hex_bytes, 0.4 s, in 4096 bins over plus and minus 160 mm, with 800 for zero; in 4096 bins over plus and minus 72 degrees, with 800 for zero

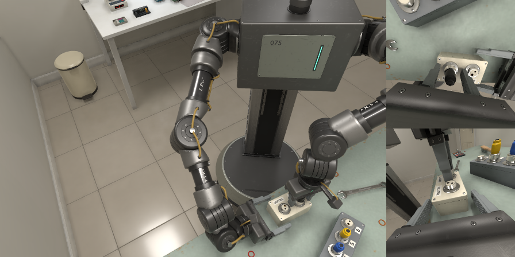R 202 856 344, 88 26 40, 42 0 -91, 95. L 271 817 366, 0 100 0, -95 0 -30, 49. Base. Camera 885, -6 77 64, 100 8 0

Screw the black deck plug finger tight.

8117FD7BF8008008002407FB8027BA8008008008DE800800800
